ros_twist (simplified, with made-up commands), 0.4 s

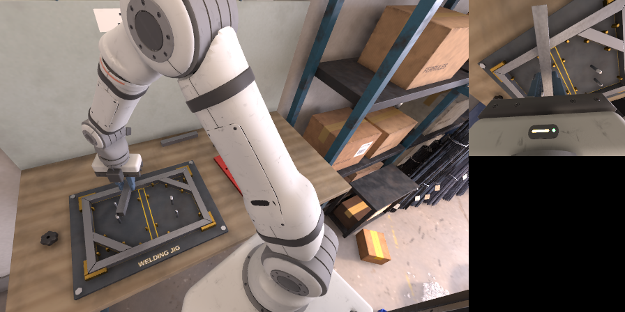R 521 163 83, 0 0 -100, -58 -81 0, 20. Base. Camera 57 222 671, 46 -51 -73, -65 -76 12

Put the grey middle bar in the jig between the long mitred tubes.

twist: {linear: {x: -0.134, y: -0.025, z: -0.012}, angular: {x: -0.02, y: 0.00, z: 0.68}}
gripper: {position: 0.000}
cmd_vel: {linear: {x: 0.000, y: 0.000}, angular: {z: 0.000}}
